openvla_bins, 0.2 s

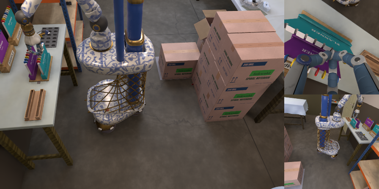R -647 -263 1368, -5 58 81, 14 81 -57, 0, tips 0 -8 145, 5 6 144, -5 6 144. Base. Camera 1915, 6 -59 -80

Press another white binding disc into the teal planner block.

129 131 132 128 126 125 68 128 128 128 128 128 128 128 128 128 128 128 128
